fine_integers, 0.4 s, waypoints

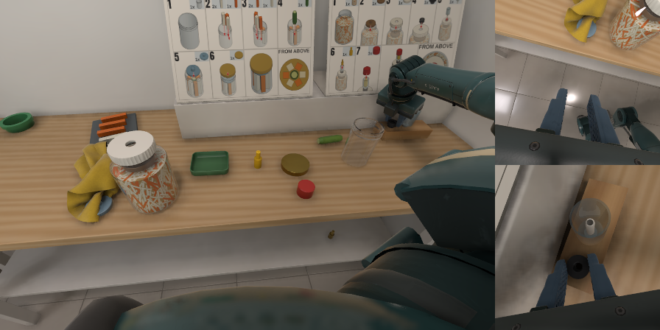R 386 -774 62, 5 -48 -88, -100 -8 -1, 28. L 368 205 224, 40 -16 -90, -40 -92 -1, 28. Camera 99 -42 474, 61 -36 -71, -51 -86 0
38634,-77407,6211,20251,-18758,5344,2784,36797,20470,22444,29255,-6077,6648,2799

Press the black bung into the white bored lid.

41128,-65770,15790,23969,-14820,6284,0,36784,20482,22446,29253,-6076,6651,2799
